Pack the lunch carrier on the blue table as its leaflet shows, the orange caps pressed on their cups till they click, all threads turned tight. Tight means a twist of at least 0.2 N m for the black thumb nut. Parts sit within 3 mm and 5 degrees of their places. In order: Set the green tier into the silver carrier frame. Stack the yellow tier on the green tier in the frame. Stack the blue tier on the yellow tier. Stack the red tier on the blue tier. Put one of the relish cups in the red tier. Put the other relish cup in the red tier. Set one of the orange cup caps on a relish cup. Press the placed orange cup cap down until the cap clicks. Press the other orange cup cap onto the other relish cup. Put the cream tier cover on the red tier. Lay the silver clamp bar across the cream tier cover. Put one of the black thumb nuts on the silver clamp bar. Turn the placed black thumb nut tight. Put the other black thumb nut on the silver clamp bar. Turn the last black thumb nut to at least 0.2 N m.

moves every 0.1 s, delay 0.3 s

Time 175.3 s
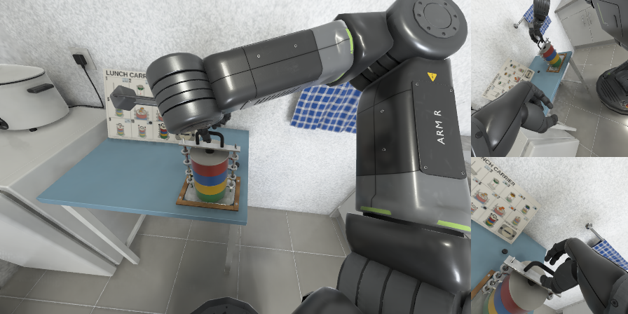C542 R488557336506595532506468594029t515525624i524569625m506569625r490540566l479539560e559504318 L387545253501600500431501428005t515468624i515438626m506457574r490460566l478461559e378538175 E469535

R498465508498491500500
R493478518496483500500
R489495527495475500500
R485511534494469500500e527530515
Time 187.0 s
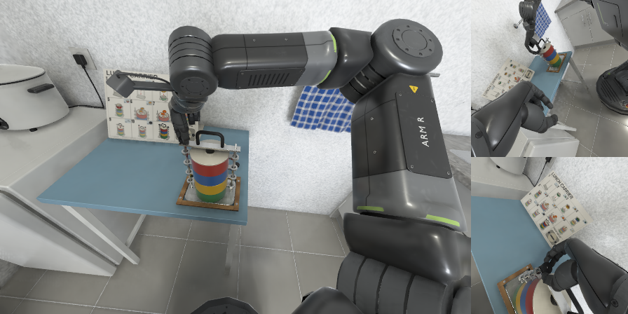C542 R471564337499600500455500589019t514531624i523565625m506564625r490543556l478542551e562511322 L387545253501600500431501428005t515468624i515438626m506457574r490460566l478461559e378538175 E469535

Rt499499500i500501500m500501500
Rt500499500i500502500m500502500
Rt500498500i500502500m500502500
Ri500502500m500502500
hold
Rt500498500r500500501l500500501
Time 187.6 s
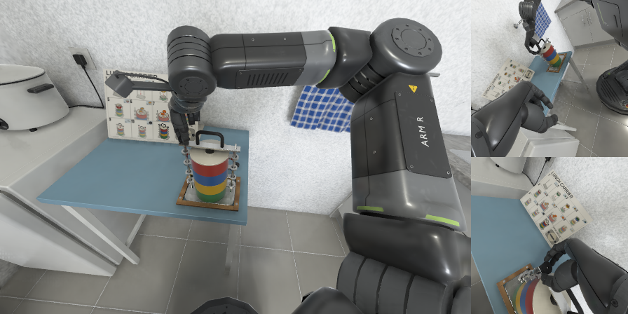C542 R471564337500600500455500589023t514528624i524567625m506566625r490543556l478542551e562511322 L387545253501600500430501428005t515468624i515438626m506457574r490460566l478461559e378538175 E469535

R501496499i500499500r500500503l500498504
R501492499i500499500r500499503l500499503
R501489499t501499500r500498506l501498505
R502488499r500499504l501500503
R502490499i500501500r500500504l500500503
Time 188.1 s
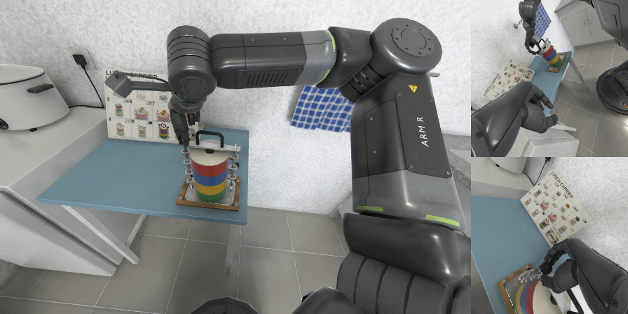C542 R471563337500600500455500589027t514526624i524568625m506568625r490542558l478541553e562510322 L387545253501600500430501428005t515468624i515438626m506457574r490460566l478461559e378538175 E469535

R501493500r500500502l500500502
R501497500r500500502
Rr500500502l501500501
Rr500500502l501500501
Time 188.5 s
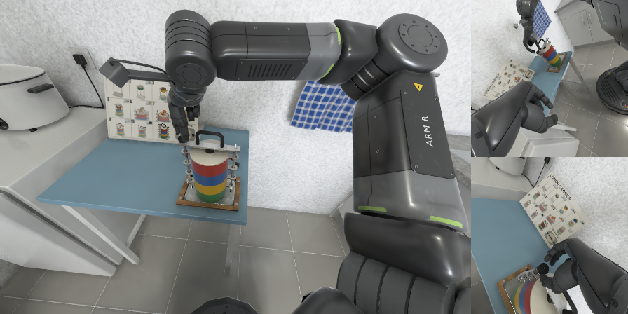C542 R471560337500600500455500589028t515525624i524568625m506568625r490541563l478540557e562509321 L387545253501600500431501428005t515468624i515438626m506457574r490460566l478461559e378538175 E469535

Rt500502500i500498500m500498500r500499502l501499501
R501500500t500505500i500496500m500495500r500499501
R501501499500496500500
R501501499500480500500t500504500i500496500m500495500e514510504
R502500500500461500500t500504500i500496500
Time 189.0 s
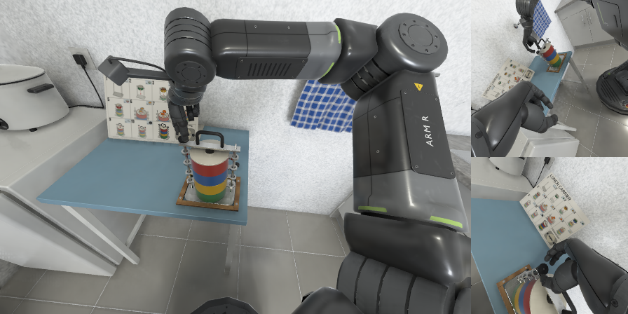C542 R471559337500600500455500589028t515525624i524569625m506568625r490541566l479540559e562509321 L387545253501600500431501428005t515468624i515438626m506457574r490460566l478461559e378538175 E469535

R503499501500449500500i500496500
R503499501500446501500t500505499m500497499r500500499e522532511
R502498501500446501500t500501500m500499500r500501500
R501498501500446501500t500504499i499498500m500498500r500500499
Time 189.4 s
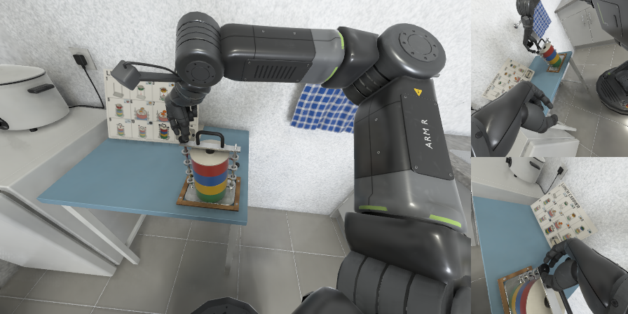C542 R471560337501600500435501576016t515531624i524563625m506562625r490540566l479539559e567513323 L387545253501600500431501428005t515468624i515438626m506457574r490460566l478461559e378538175 E469535

R501498501500446501500t501509497i499495498m500496498r500500497l500501498
R501499501500446501500t500499500i500500501m500501500r500500501l500500501e477522513
R501499500500446500500i501502501m500502501r500500501l500500501
R501500499500449500500t499494502
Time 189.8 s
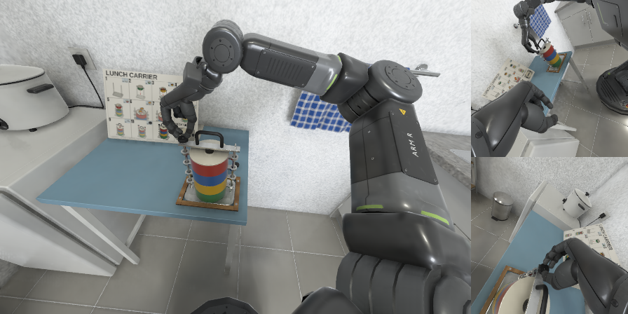C542 R471560337501600500401501514010t515535624i524560625m506560625r490540566l479539559e571525327 L387545253501600500431501428005t515468624i515438626m506457574r490460566l478461559e378538175 E469535

R501504499500466501500
R501508500500488501500
R502507500501520500500e519496497
R503505500500545499500e535489492
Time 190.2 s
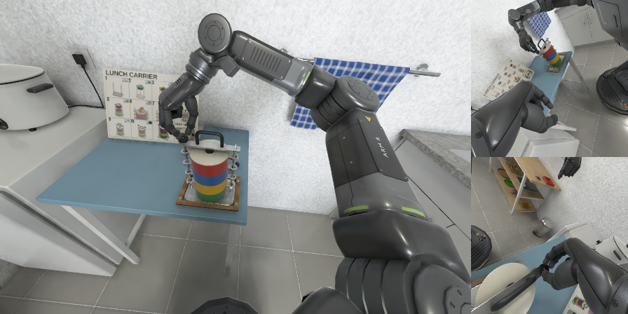C542 R471560337500600500416500446011t515534624i524560626m506560625r490540566l479539560e560533332 L387545253501600500430501428005t515468624i515438626m506457574r490460566l478461559e378538175 E469535

R503504500500557499500e539480487
R503504500499556500500m500501501e530475485
R502504500500554500500e519470484
R502504500500553500500e507469485
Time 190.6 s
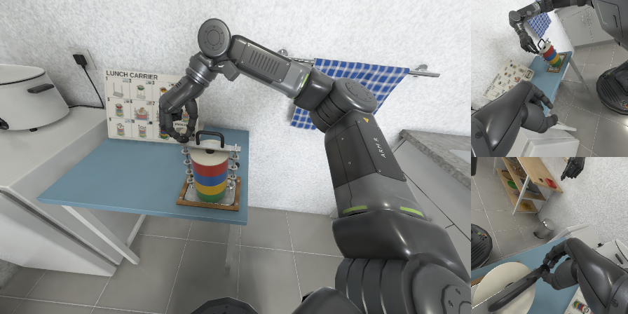C542 R471561337500600501409500458012t515533624i524561626m506560624r490540566l479539560e564532331 L387545253501600500430501428005t515468624i515438626m506457574r490460566l478461559e378538175 E469535

R502504499500553500500m500500502e497468486
R503504499499553500500e486468487
R502504499499555500500e474466487
R502505499499558499500e462465486
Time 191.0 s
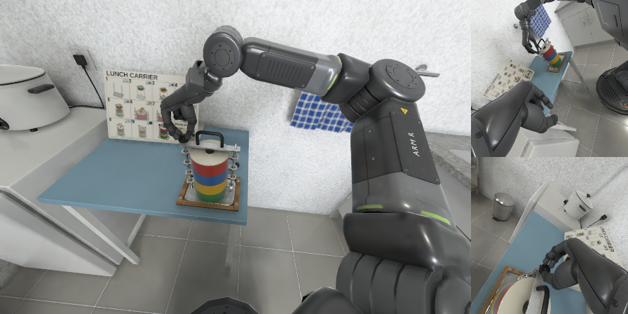C542 R470561337500600501404500529012t515533624i524561626m506560624r490540566l479539560e572522326 L387545253501600500430501428005t515468624i515438626m506457574r490460566l478461559e378538175 E469535

R502505499499562499500e450466484
R502505499500566499500e441470482
R501505499500567500500e436478482
R501503499500556500500m500502502e446487485
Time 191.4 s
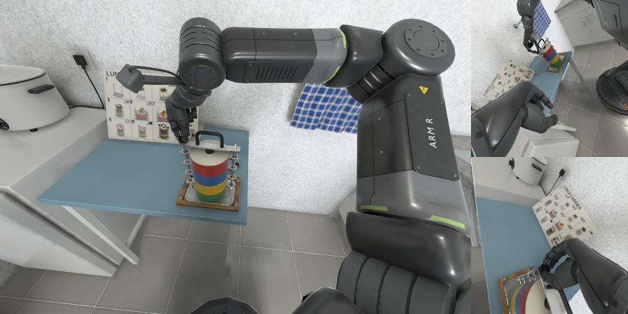C542 R470561337500600500447500585012t515533624i524561626m506560625r490540566l479539560e563509320 L387545253501600500431501428005t515468624i515438626m506457574r490460566l478461559e378538175 E469535

R502498499500532500500
R502495499500502500500
R503496500500469500500
R504497500500446501500e551513514
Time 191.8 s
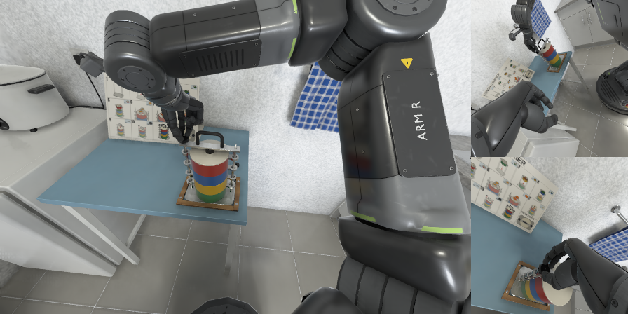C542 R470561337500600500527500596012t515533624i524561626m506560625r490540566l479539560e542499314 L387545253501600500431501428005t515468624i515438626m506457574r490460566l478461559e378538175 E469535

R504498500500435501500m500500499e561523518
R503498500501434501500e557531518
R501498500501437501500m500499499
R501499500500441501500e537536515
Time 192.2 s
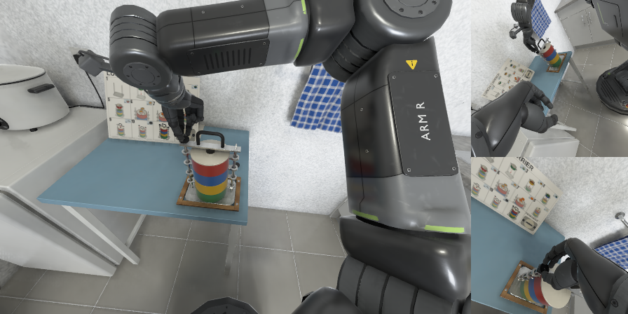C542 R471560337501600499501501600013t515533624i524561626m506561627r490540566l479539560e550501316 L387545253501600500430501428005t515468624i515438626m506457574r490460566l478461559e378538175 E469535

R501499501500444501500
R501498501500446501500e513545519
R501499501500445501500e499556524
R502500502500444501500
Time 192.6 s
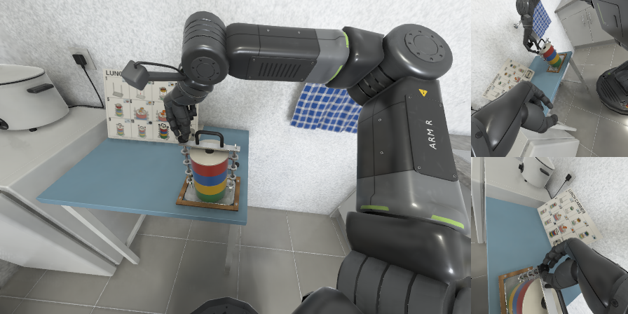C542 R471560336501600500426501567012t515533624i524561626m506560625r490540566l479539560e568513322 L387545253501600500431501428005t515468624i515438626m506457574r490460566l478461559e378538175 E469535

R502500502500442501500
R501499501500437501500
R500501499500444501500
R500506499500465501500
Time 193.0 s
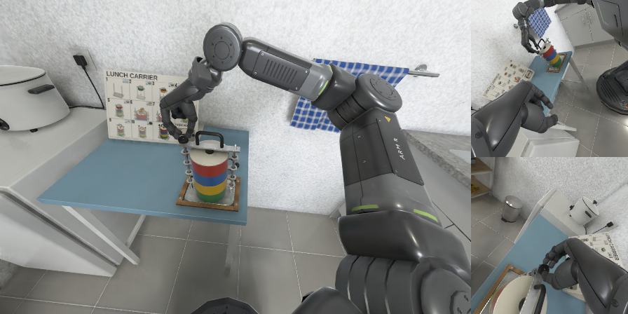C542 R471560337501600500400501510012t515533624i524561626m506560625r490540566l479539560e569532330 L387545253501600500431501428005t515468624i515438626m506457574r490460566l478461559e378538175 E469535

R501508499500495500500
R502506499500528499500e523497497
R503504500500550499500m500501501e539487492
R503504500500558499500t501500500m500502501e539473486
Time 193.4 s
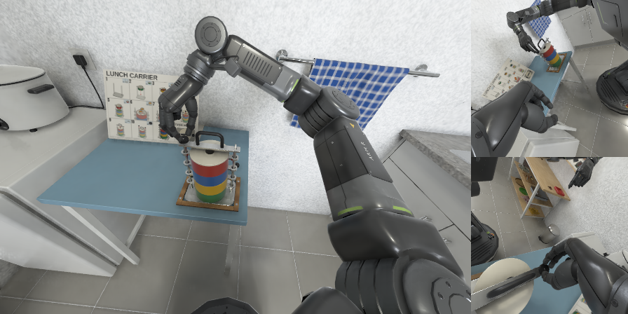C542 R471561337499600500423499436012t515533624i524561626m506560625r490540566l479539560e557539333 L387545253501600500431501428005t515468624i515438626m506457574r490460566l478461559e378538174 E469535

R503504500500557500500e530467484
R503504499500555500500e519466484
R503504499499554500500m500501502e506470487
R502504499499554500500m500500502e493470489
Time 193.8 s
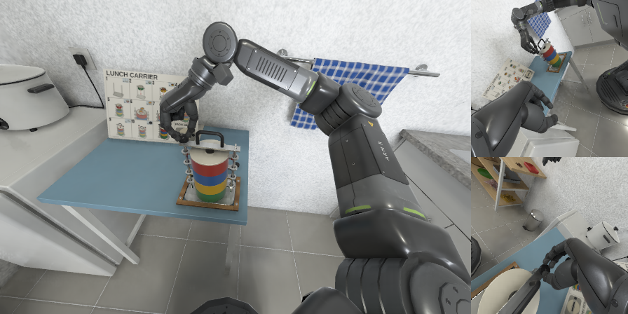C542 R470561337500600500402500481012t514533624i524561626m506560624r490540566l479539560e567533331 L387545253501600500430501428005t515468624i515438626m506457574r490460566l478461559e378538175 E469535

R502505499499556500500e481467489
R502505499500558500500
R502505499500562499500
R501505499499565499500m500500502e445469487
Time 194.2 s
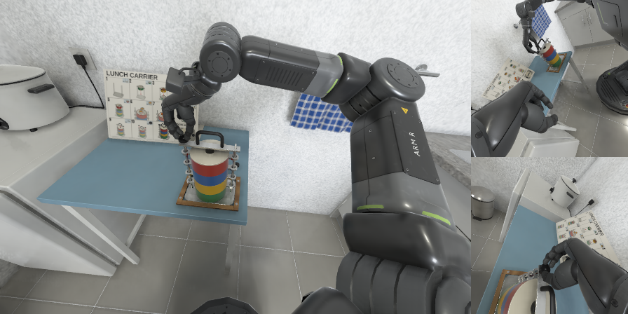C542 R470561337500600500414500550013t515533624i524561626m506561625r490540566l479539560e571521326 L387545253501600500431501428005t515468624i515438626m506457574r490460566l478461559e378538175 E469535

R501505499499567499500e438469481
R501505499500565500500e439476480
R501505499501545500500e457488486
R502505499500522500500
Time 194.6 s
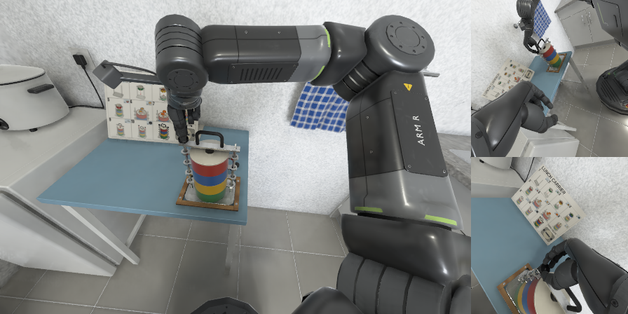C542 R470561337500600500476500597012t515533624i524561626m506560625r490540566l479539560e556509321 L387545253501600500430501428005t515468624i515438626m506457574r490460566l478461559e378538175 E469535

R502505499
Rm500502503
Rm500503503
R501503499m500504503
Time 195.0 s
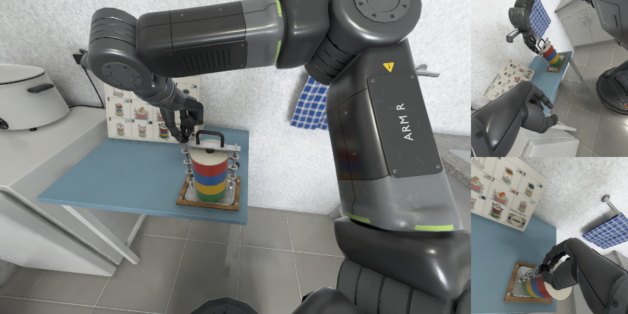C542 R471561337500600501537499593012t515533624i524561626m506559625r490540566l479539560e540502316 L387545253501600500431501428005t515468624i515438626m506457574r490460566l478461559e378538175 E469535

R501499499
R502496499500495500500m500505503
R502496500500473501500
R503497501500451501500m501504501e547509512
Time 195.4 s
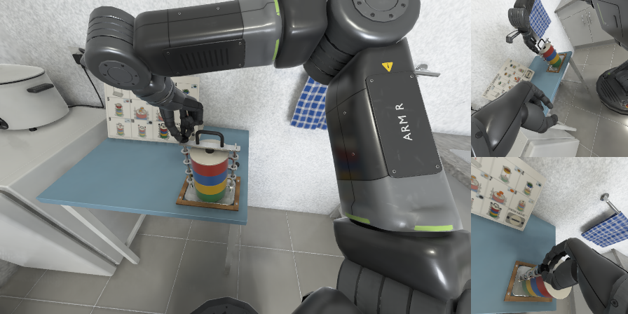C542 R470561337500600500538500593011t515533624i524561626m506558625r490540566l479539560e539502315 L387544253501600500430501428005t515468624i515438626m506457574r490460566l478461559e378538175 E469535

R504498500500437501500m500500499
R504498500501434501500m500498498e558528516
R502499500501437501500e550532514
R501499501501440501500
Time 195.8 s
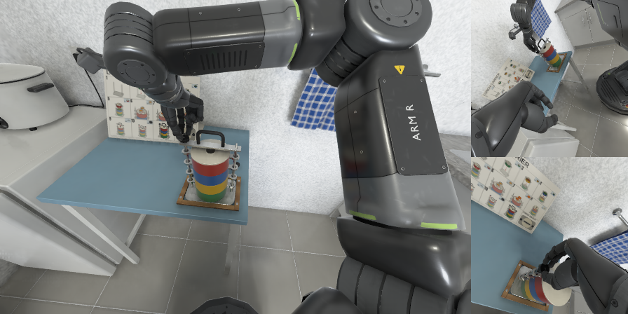C542 R471560337501600499507501600014t515533624i524561626m506563628r490540566l479539560e549503318 L387545253501600500430501428005t515468624i515438626m506457574r490460566l478461559e378538175 E469535

R501498501500443501500
R502499501500446501500
R501499501500446501500e502548519
R501499501500444501500e486558523 Le500500500
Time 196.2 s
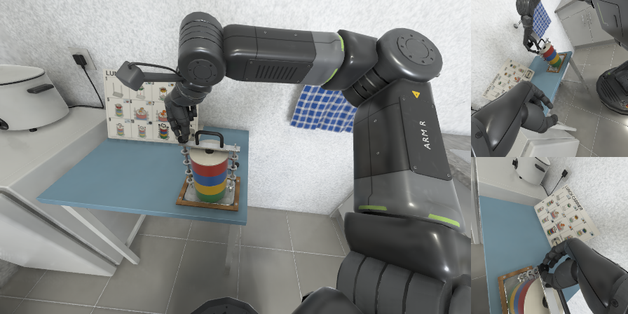C542 R471560337501600500430501571013t515533624i524561626m506561626r490540566l479539560e567515323 L387545253501600500431501428005t515468624i515438626m506457574r490460566l478461559e378538175 E469535

R502500502499443501500e471558522
R501500501499439501500
R501500500500439500500
R500504499500457501500
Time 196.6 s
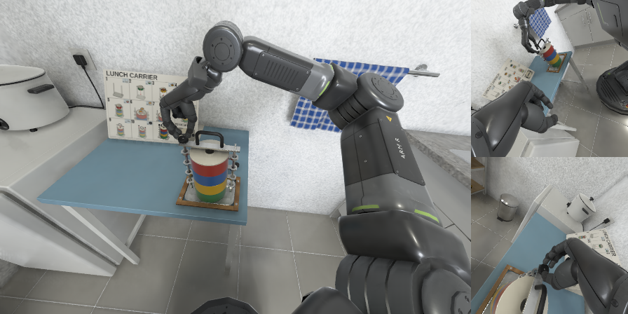C542 R471560337501600501400501506013t515533624i524561626m506561626r490540566l479539560e569532330 L387545253501600500431501428005t515468624i515438626m506457574r490460566l478461559e378538175 E469535

R500508498500485500500
R502507499500521499500
R503505500501547499500
R504504500500559499500
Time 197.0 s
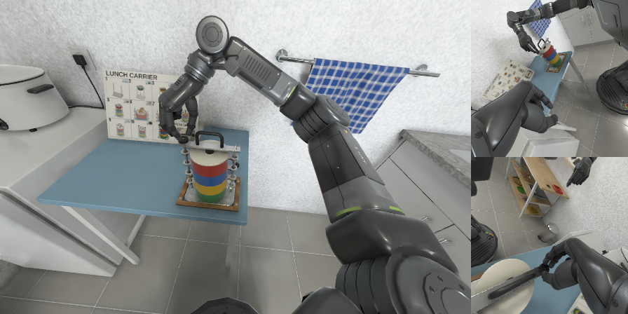C542 R471561337500600500422500437013t515533624i524561626m506561626r490540566l479539560e555543334 L387545253501600500430501428005t515468624i515438626m506457574r490460566l478461559e378538174 E469535

R503504500500560500500e532484492
R502505500499560499500
R502505499500559499500m500499501
R502505499499559499500
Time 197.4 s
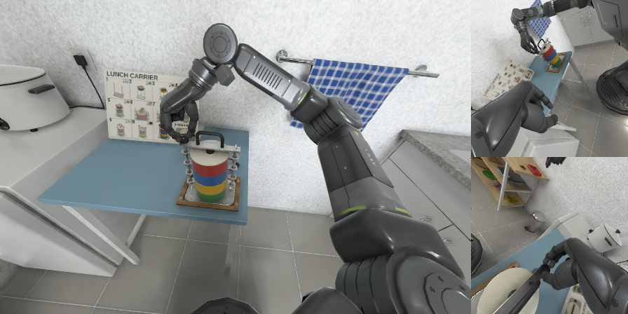C542 R471562337500600500405500469013t515533624i524561626m506561625r490540566l479539560e564543334 L387545253501600500430501428005t515468624i515438626m506457574r490460566l478461559e378538175 E469535

R502505498500560500500
R501505499500562500500e467469496
R501505498500565499500m500499502e455464493
R501505498499566499500e448461488
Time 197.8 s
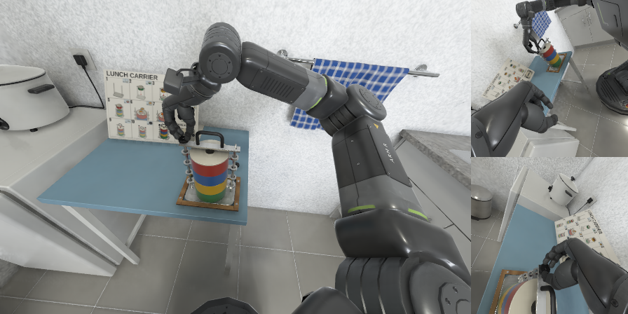C542 R471561337500600500411500545013t515533624i524561626m506561625r490540566l479539560e568534331 L387545253501600500431501428005t515468624i515438626m506457574r490460566l478461559e378538175 E469535

R500505498499567499500i499499499e444452477
R501504498500560499500e450449469
R501499498501538499500m501501502e468461473
R501495499500508500500m501502503
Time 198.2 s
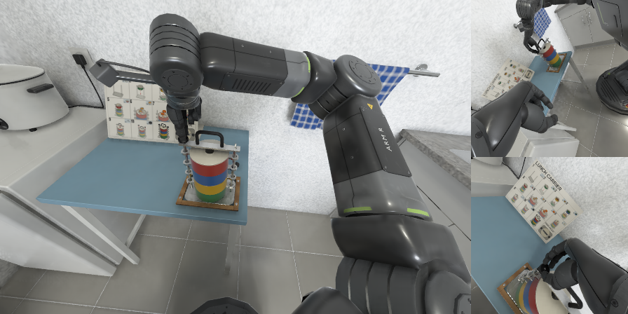C542 R470561337500600500472500596012t515533624i524561626m506560624r490540566l479539560e553521328 L387545253501600500430501428005t515468624i515438626m506457574r490460566l478461559e378538175 E469535

R502495500500474501500i500498500e524496500
R504497501500450501500e547510510
R504498500501437501500i500500501m499500498e557523515
R503498500501434501500e557531515
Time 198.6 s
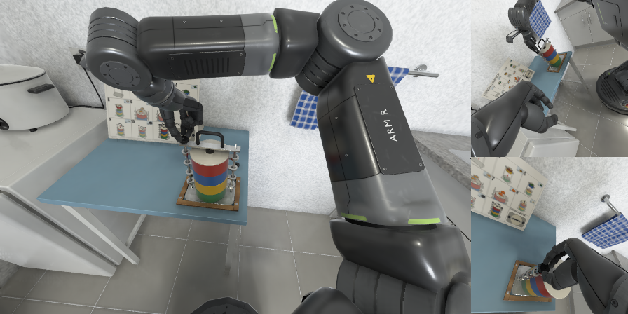C542 R470561337501600500535500594012t515533624i523560625m507560626r490540566l479539560e540507320 L387545253501600500431501428005t515468624i515438626m506457574r490460566l478461559e378538175 E469535

R502498500501436501500
R502498500500439501500
R502499501500441501500
R502498502500444501500
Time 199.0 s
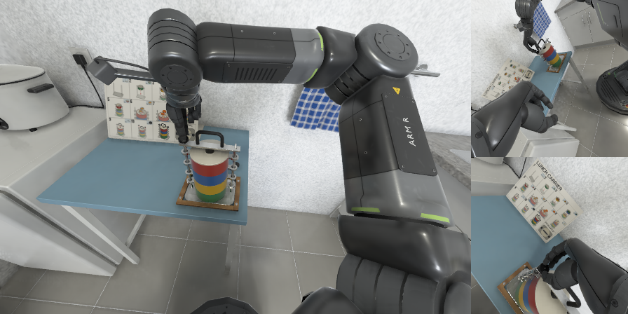C542 R471560336501600500461501592012t515533624i523560626m506560625r490540566l479539560e559514324 L387545253501600500430501428005t515468624i515438626m506457574r490460566l478461559e378538175 E469535

R501498502500445501500
R501499501500445501500
R501500500500443501500
R501499500500439501500
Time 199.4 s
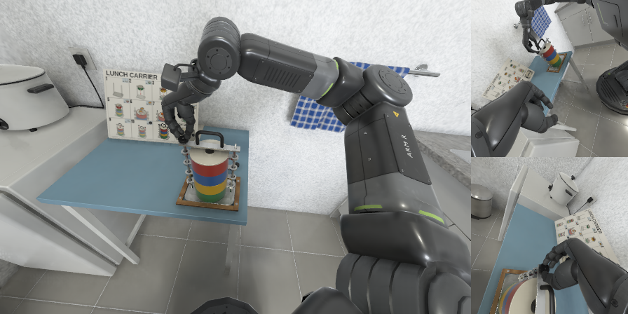C542 R471560337501600500411501545012t515533624i523560626m506561625r490540566l479539560e570527328 L387545253501600500431501428005t515468624i515438626m506457574r490460566l478461559e378538175 E469535

R500500500500443501500e460512508
R500505500500463501500
R501508500500492500500
R503507499500525499500
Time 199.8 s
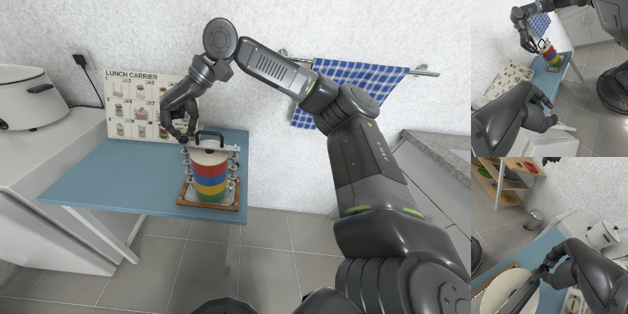C542 R471560337501600500407501463012t515533624i523560626m506561625r490540566l479539560e563537332 L387545253501600500430501428005t515468624i515438626m506457574r490460566l478461559e378538175 E469535

R503504500500549499500e537490493
R503504500500557500500i501501499e540474487 Le500500501
R502504500500557500500e533462482
R503504500500555500500m501500501e520461482
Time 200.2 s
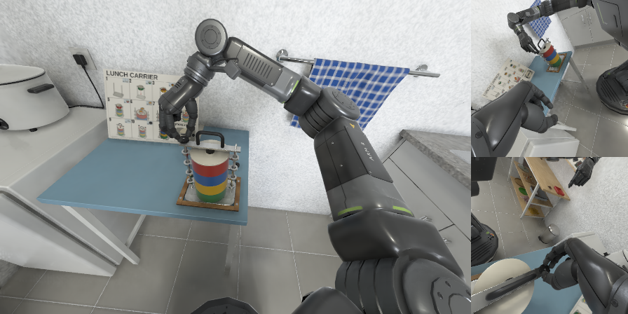C542 R471562337500600500417500445012t515533624i523559626m506560624r490540566l479539560e559538333 L387545253501600500430501428005t515468624i515438626m506457574r490460566l478461559e378538175 E469535

R503504500500555500500m501500502e507464484
R503504499499554500500t500503499i499500500m500500501
R502505499499556500500t501508498i499497500m499498500r500500497l500501498
R502505499499557499500t501508498m499497499l501500497e469467489
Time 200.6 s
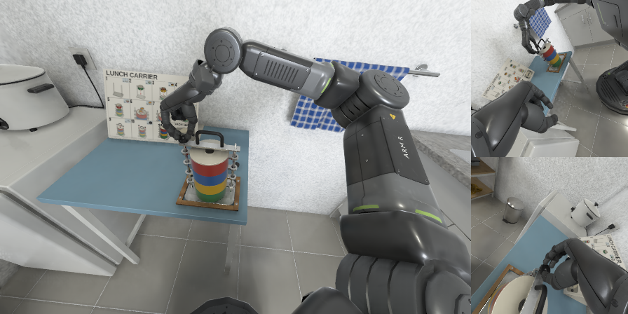C542 R470561337500600500400500507012t515533624i524560625m506561624r490540566l479539560e571526328 L387545253501600500431501428005t515468624i515438626m506457574r490460566l478461559e378538175 E469535

R502505499500561499500t501506498i500497499r500500497l501500497e456464486
R501504499500564499500r500500497l501501497e446466484
R501504500500567499500t501503499i499498499m500500501r500500497l501500498e438472483
R501504500500566499500t501502500r500500497l500500498e437477480
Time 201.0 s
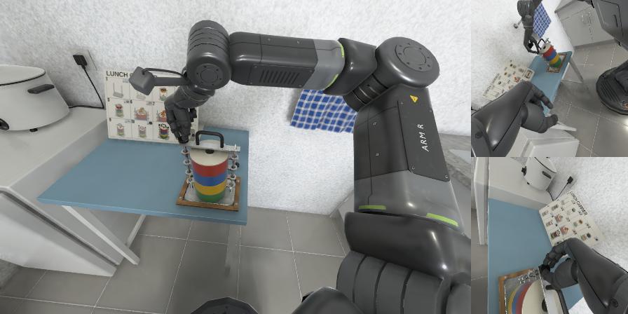C542 R470562337499600500437500578008t515537623i523560625m506561624r490540564l479539558e566514323 L387545253501600500431501428005t515468624i515438626m506457574r490460566l478461559e378538175 E469535

R502504499500548499500m500501501r500501497l500500498e454485484
R502504499500523500500
R503504499500507500500t500501500i500498500l500501499
Rt500500499r500501500
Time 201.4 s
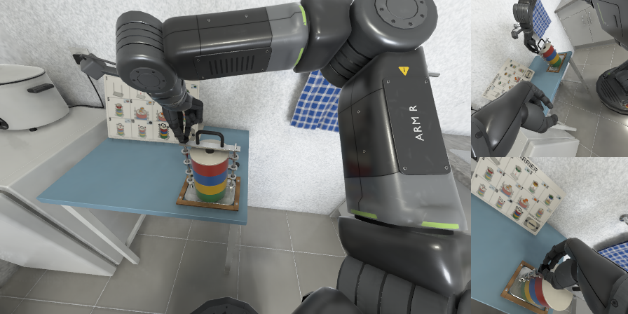C542 R470561337500600500518500598007t515537623i524560625m506558624r490540560l479539555e545502316 L387545253501600500430501428005t515468624i515438626m506457574r490460566l478461559e378538175 E469535

Rt500499500i500499500m500502501
R502502499t500498500i499500500m500503501r500500502l500500502
R502497499t500499500i499499500
R503494499500491500500t500496501i499500500m501502502r500499504l500499504
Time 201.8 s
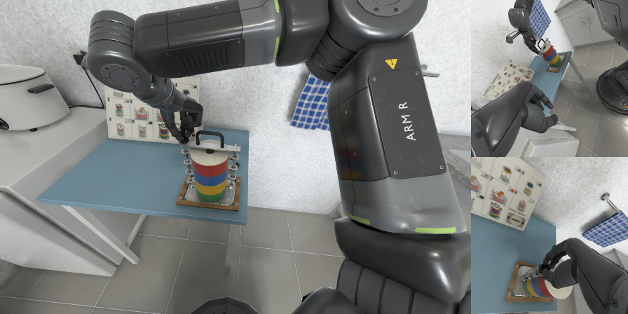C542 R470562337500600501538500593007t516538623i524560625m506558624r490541558l479540553e539500314 L387545253501600500430501428005t515468624i515438626m506457574r490460566l478461559e378538175 E469535

R503494500500468500500i500499500
R503496500500447501500e551511513
R504498500500436501500r500500502l500500502e559522517
R503499500500435501500r500500502e558529517
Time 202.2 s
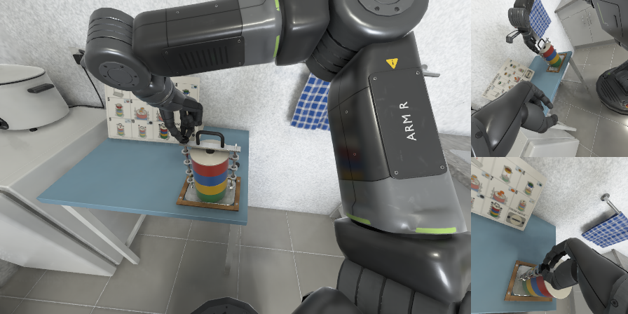C542 R470561337501600500535500594010t515536623i524561625m506561625r490541561l478540555e540500314 L387545253501600500431501428005t515468624i515438626m506457574r490460566l478461559e378538175 E469535

R502499500501438501500
R501499501501441501500r500500502l501500501
R501499501500443501500
R501499501500446501500e513543517
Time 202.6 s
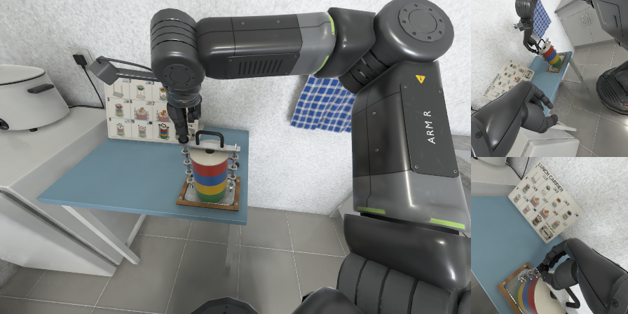C542 R471560337501600499470501595012t515533624i524560625m507561626r490541564l478539558e560507320 L387545253501600500430501428005t515468624i515438626m506457574r490460566l478461559e378538175 E469535

R501498501500446501500e499554522
R501499501500444501500e483562524
R502500502500442501500e470552520
R502501501500438500500
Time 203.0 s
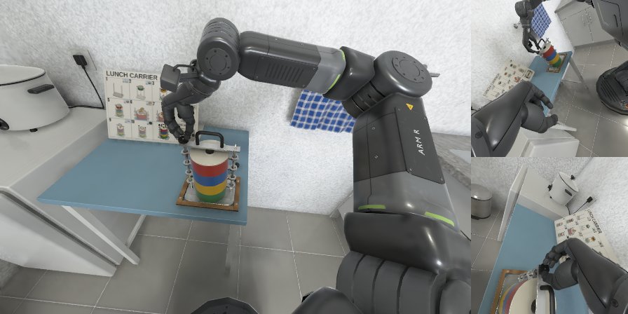C542 R471560337501600500408501538012t515533624i524560625m507561626r490540566l479539559e571522326 L387545253501600500431501428005t515468624i515438626m506457574r490460566l478461559e378538175 E469535

R501500500500442500500
R500504499500463501500
R500508499500492500500
R502506499500527499500e525498497
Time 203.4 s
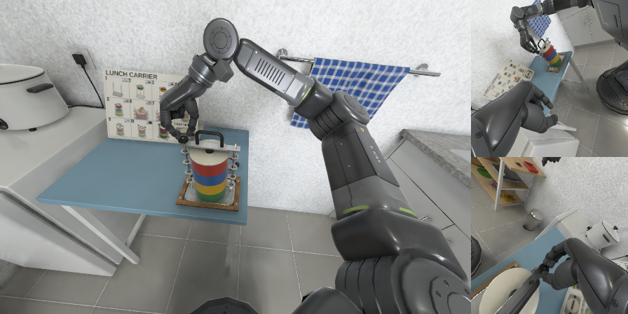C542 R471560337500600500407501463012t515533624i524560625m507561626r490540566l479539559e562541333 L387545253501600500431501428005t515468624i515438626m506457574r490460566l478461559e378538174 E469535

R503505500500551499500e539491494
R504504500500561499500
R503505500500560500500m499500501
R502505500499558500500
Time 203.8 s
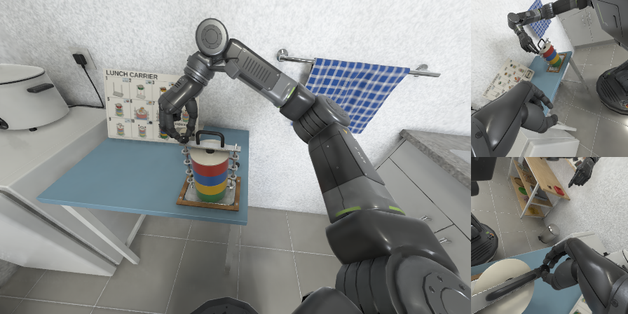C542 R471561337500600500416500445012t515533624i524560625m507559624r490541566l479539559e558543334 L387545253501600500430501428005t515468624i515438626m506457574r490460566l478461559e378538175 E469535

R501505499499557500500
R502504499499558499500m500500502e491473495
R501504499500559499500e477470496
R501505499500562499500e465467495
